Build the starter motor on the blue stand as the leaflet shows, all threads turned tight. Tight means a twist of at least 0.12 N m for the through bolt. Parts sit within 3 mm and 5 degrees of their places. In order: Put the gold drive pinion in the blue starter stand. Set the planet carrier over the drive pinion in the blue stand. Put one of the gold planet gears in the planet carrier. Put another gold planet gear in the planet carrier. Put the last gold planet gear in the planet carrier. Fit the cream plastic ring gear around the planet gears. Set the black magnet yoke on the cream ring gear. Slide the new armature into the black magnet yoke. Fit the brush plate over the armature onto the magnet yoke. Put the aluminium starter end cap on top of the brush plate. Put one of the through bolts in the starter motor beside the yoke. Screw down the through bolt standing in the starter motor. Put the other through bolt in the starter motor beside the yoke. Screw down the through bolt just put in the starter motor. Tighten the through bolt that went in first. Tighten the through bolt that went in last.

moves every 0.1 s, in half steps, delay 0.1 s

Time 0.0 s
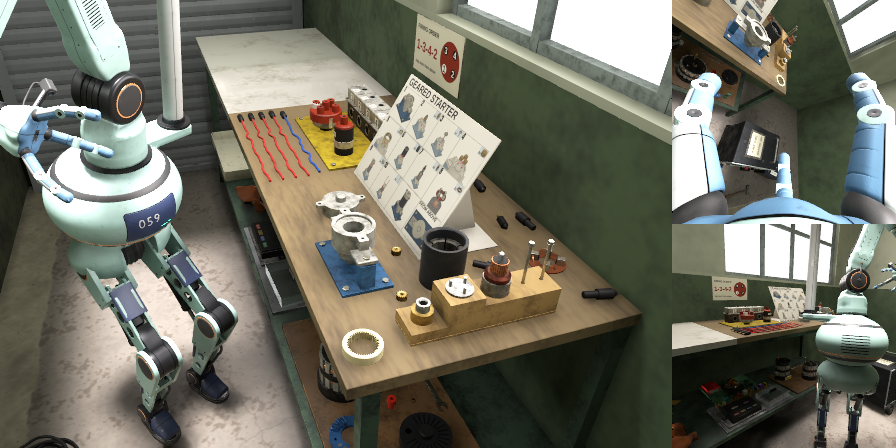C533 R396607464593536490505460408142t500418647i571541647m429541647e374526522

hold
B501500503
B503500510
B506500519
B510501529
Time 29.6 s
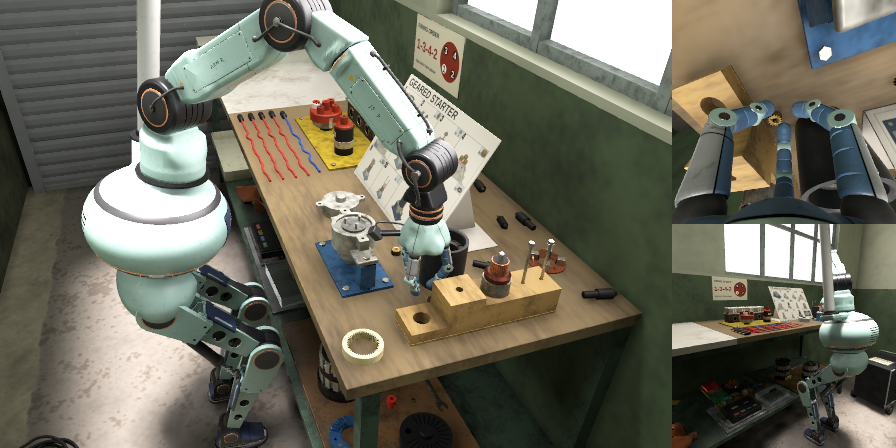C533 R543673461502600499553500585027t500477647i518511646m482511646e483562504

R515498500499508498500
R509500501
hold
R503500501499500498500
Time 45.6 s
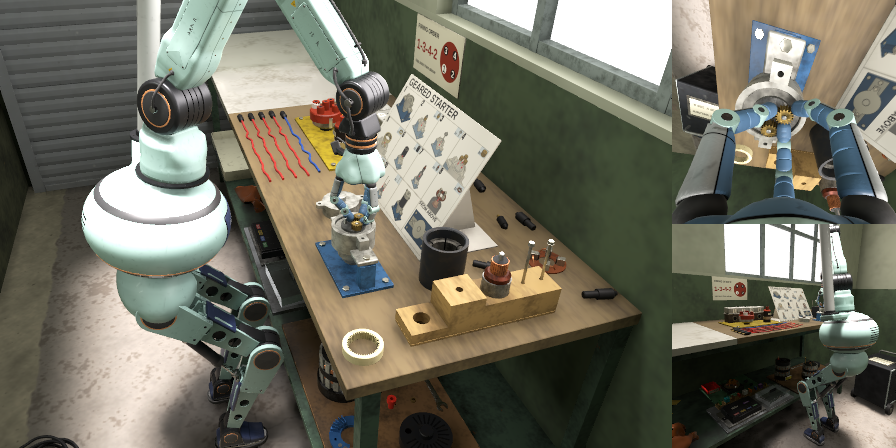C533 R513654491500600500600500503020t500482646i517509647m485509646e460533526

R519452518499480503500t500494500m494504500
R533448536496462506500m498501500
R547446549495448509500
R556442559493440509500
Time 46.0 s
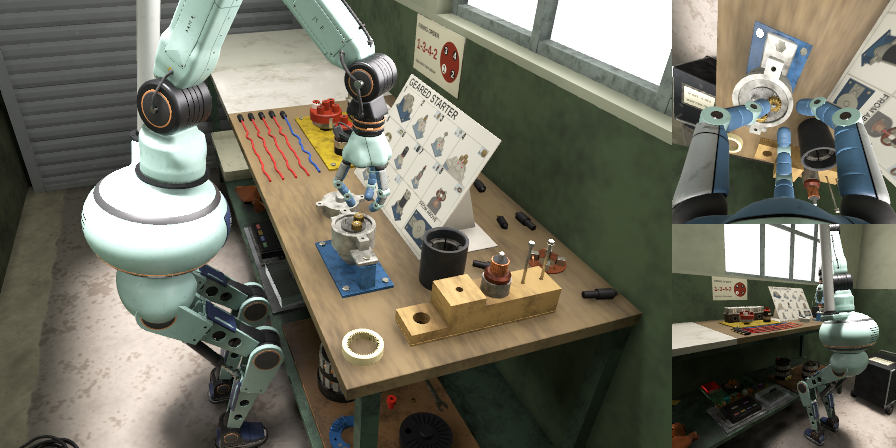C533 R517645495498600498598502519035t500474646i522512647m477513646e457531530

R557440562491438508500
R560436568487436506500m500500501
R560436570486438504500
R564432573486438502500
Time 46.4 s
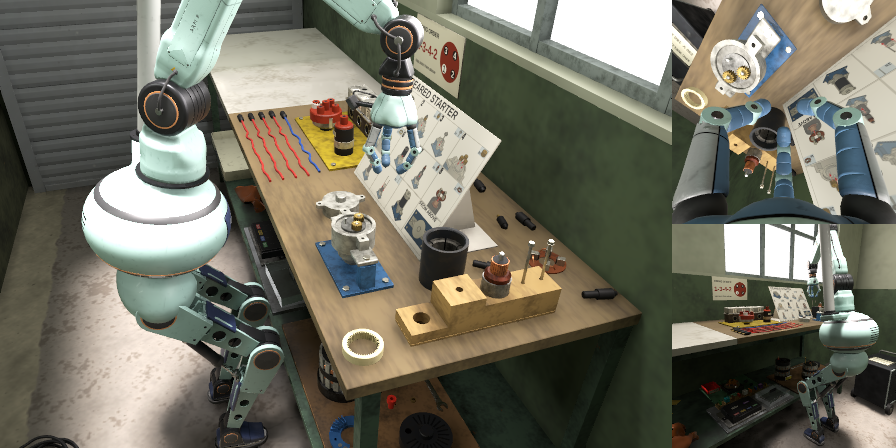C533 R529631508495599489579511561035t500474646i522513647m478513646e458531536

R568430577484438498500
R569434579483442496500
R570438581482446495500
R570440583483446490500
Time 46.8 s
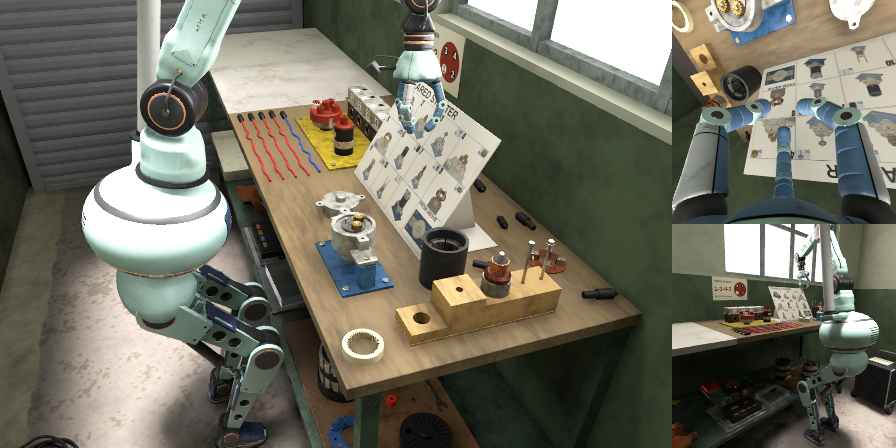C533 R542618522501597477548519585035t500474646i522513647m478513647e459532543

R572448587482448488500
R574456590480450489500
R574472592478450490500
R576490596476450491500
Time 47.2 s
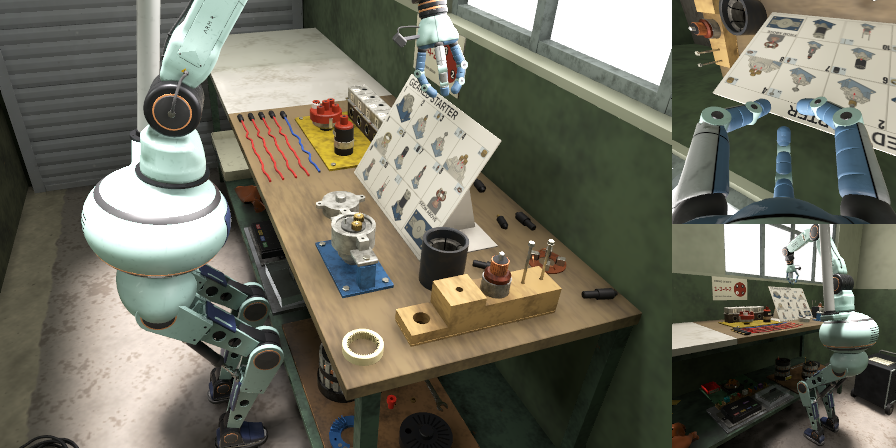C533 R560604543521592466509533594035t500474646i522513647m478513647e463535549

R574510597473452492500
R572532596470454496500
R564554592467456499500
R553572588466458502500
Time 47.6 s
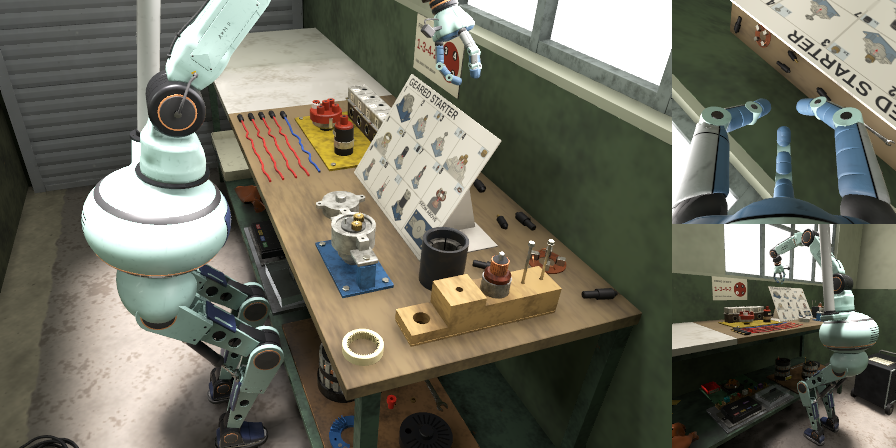C533 R575604561537584460481549585035t500474646i522513647m478513647e472543560

R542588582466462506500
R531600576464466507500
R518608566465470509500
R506614559466474508500
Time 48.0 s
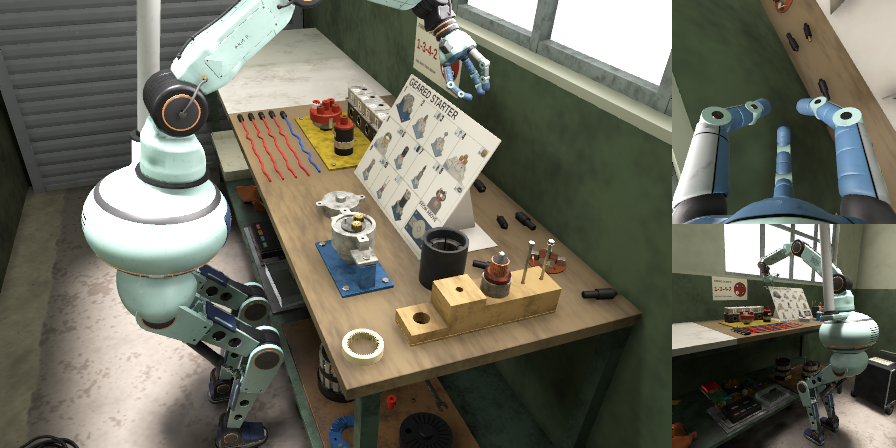C533 R587623581548573451454568557035t500474646i522513647m478513647e482559573

R498616551472480506500
R489620546479488502500
R483614536492498497500
R477608527503508492500
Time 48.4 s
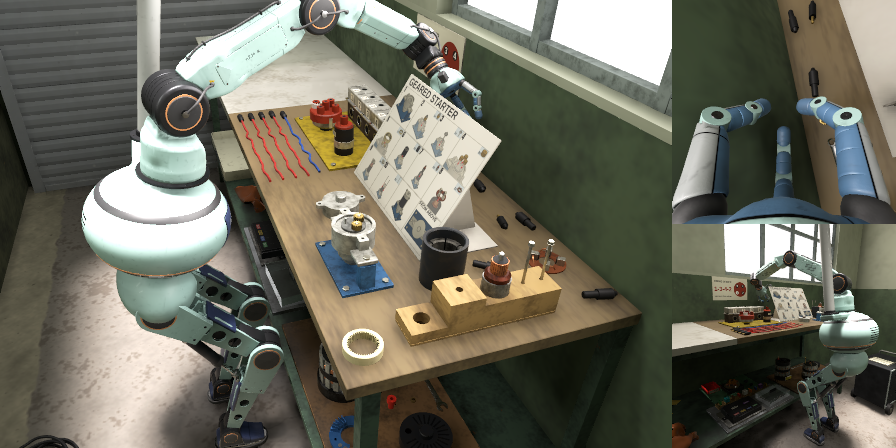C533 R587644592552565444444575535035t500474646i522513647m478513647e487576584

R477590518510514489500
R481568512515514489500
R487544506514512492500
R493526503510510493500
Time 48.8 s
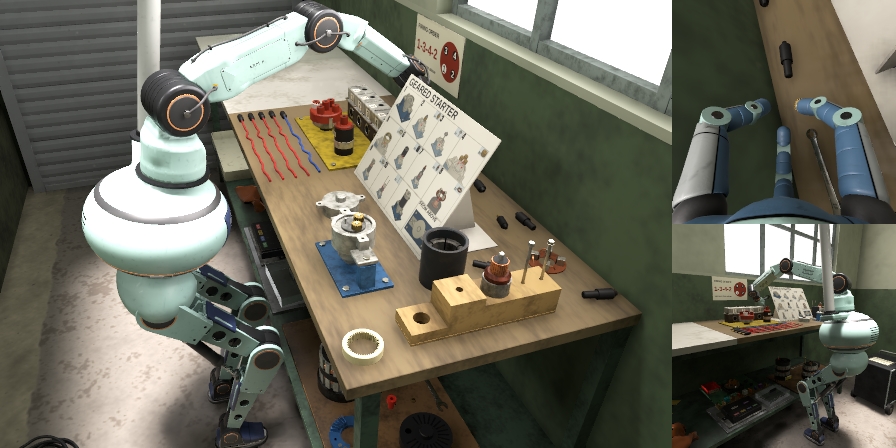C533 R583667598552563443452577542035t500474646i522513647m478513647e488586589

R496512502
hold
R500500500
hold
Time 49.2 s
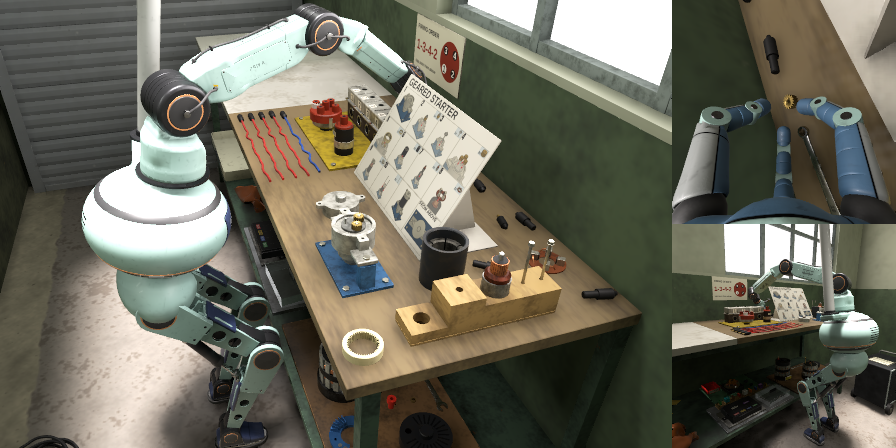C533 R581671598552564443457577547035t500474646i522513647m478513647e489588589

hold
R507508491
R516516482
R521524478
R520526476t500505501i495497500m506497500
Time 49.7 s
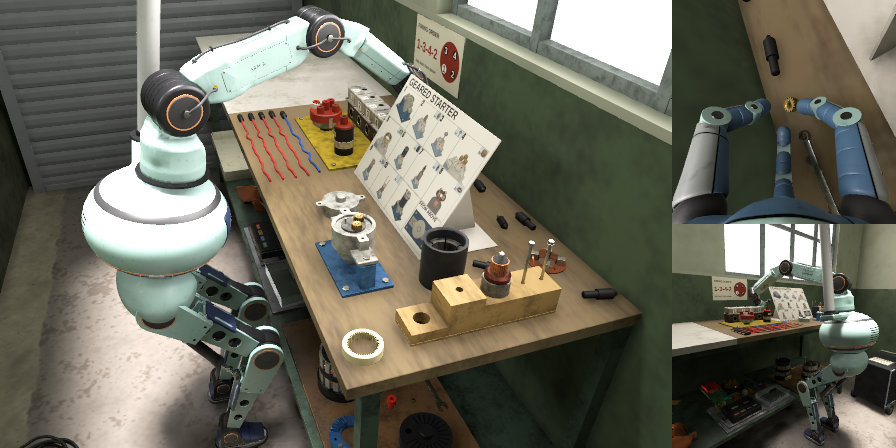C533 R583673596552564443456577547035t500474646i522513647m478513647e490589588

R517524479t500511501i490494500m511494500
R513518486t500511500i490494500
R508510492t500503499i496498499m505497498
Rt500503498i494497497m507497496
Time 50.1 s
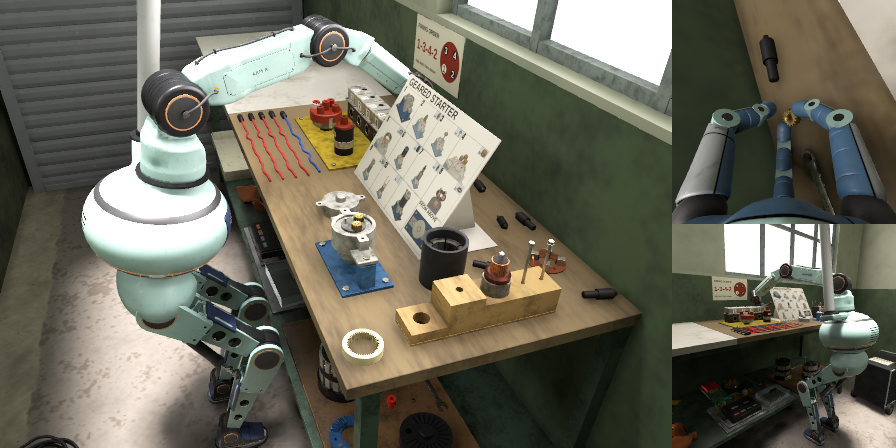C533 R587678592552564443456577547019t500483647i516508647m484508648e492594587

Ri494498496m507498496
hold
Rt500501499
hold
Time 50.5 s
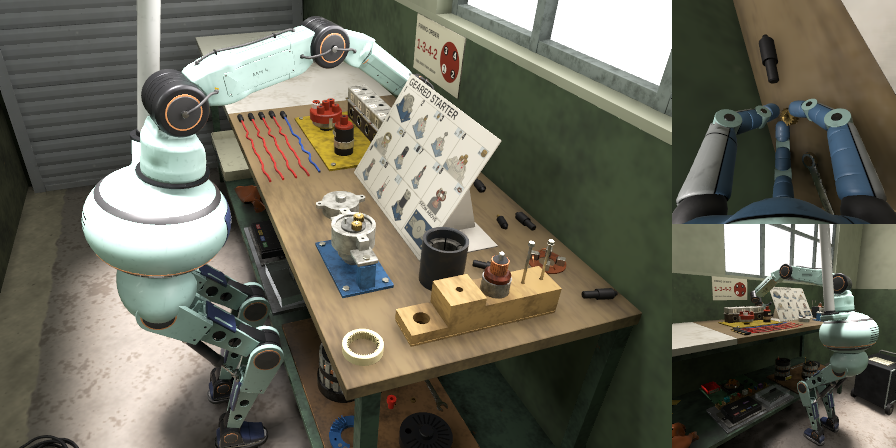C533 R587678592552564443456577547015t500486645i515506646m485506646e492594586

hold
hold
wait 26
R501476502498500501500
R502448506494498502500
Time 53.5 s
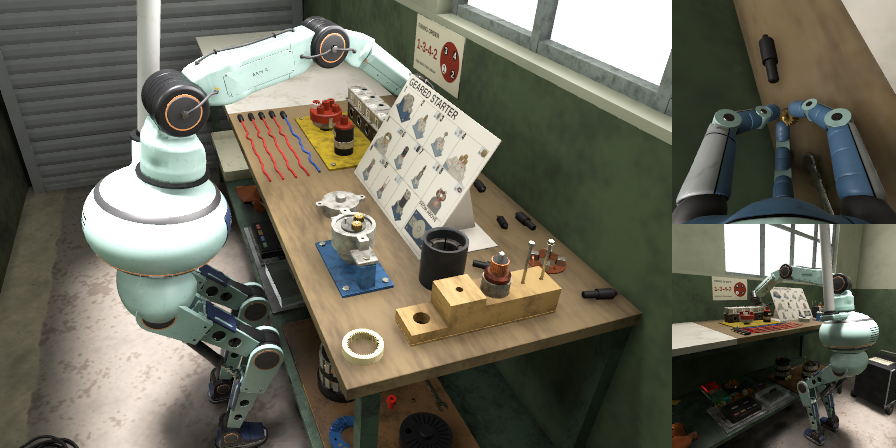C533 R587678592552564443456577547015t500486644i515506646m485506646e492594586

R502420510492494506500
R503402512491494508500
R499386509491498508500
R494376502494504507500
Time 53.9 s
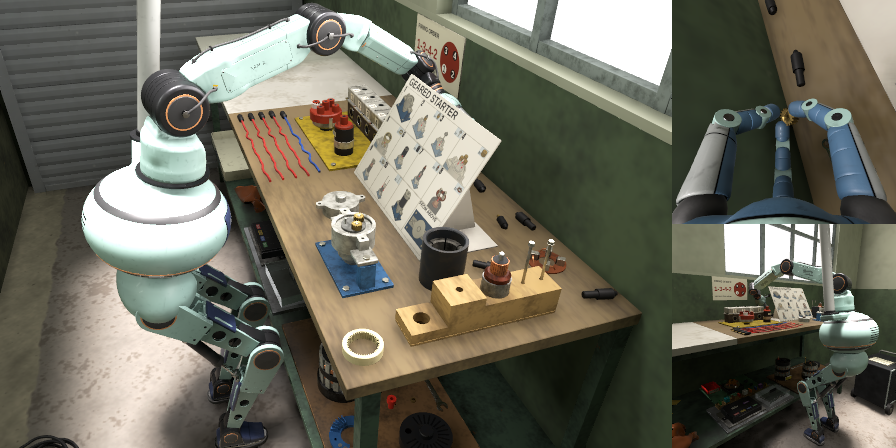C533 R587659594551563441451577541015t500486644i515506646m485506646e490587586

R489372494501514502500
R483376481510524498500
R476384469518536490500
R471388458524548485500
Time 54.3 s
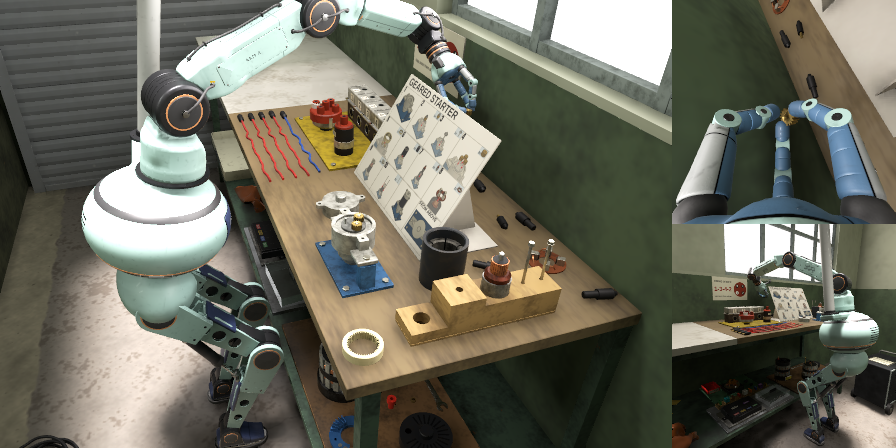C533 R585635592544565438454576547015t500486644i515506646m485506646e487576584

R468404451527554482500
R468420446528556479500
R465434443527558482500
R462446442526560484500
